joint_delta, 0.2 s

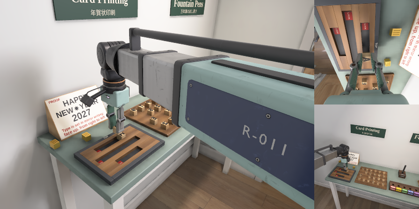R joints 63 86 94 94 0 -86 -108, 340 -579 65, 0 0 -100, 71 -71 0, 23. Torso joints 665. Base. Camera 294 6 434, -12 -89 -44, -99 11 5

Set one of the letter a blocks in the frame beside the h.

R495496498498502502505477 B500500500
